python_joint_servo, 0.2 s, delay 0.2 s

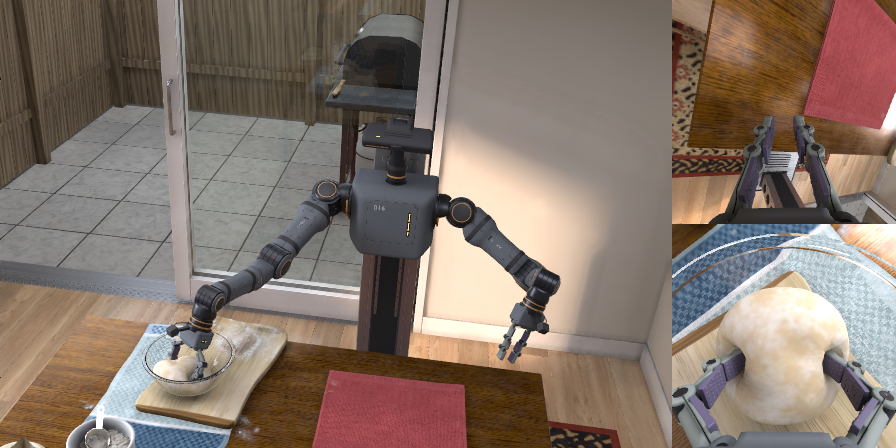R joints 59 24 41 6 -74 -159, 711 -503 53, 40 -26 -88, -62 -78 -5, 105. L joints 26 54 98 74 -101 -147, 521 377 126, 27 -32 -91, 29 -87 39, 25. Torso joints 559. Camera 2259 110 1376, -88 -12 -46, -15 99 4
right.servo_j([1.025, 0.425, 0.717, 0.101, -1.296, -2.778])
right.gripper.move(0.105)
left.servo_j([0.459, 0.940, 1.703, 1.290, -1.770, -2.559])
left.gripper.move(0.025)
torso.move(0.559)

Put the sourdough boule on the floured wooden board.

right.servo_j([1.048, 0.418, 0.639, 0.094, -1.257, -2.786])
right.gripper.move(0.094)
left.servo_j([0.471, 0.925, 1.698, 1.275, -1.784, -2.560])
torso.move(0.558)
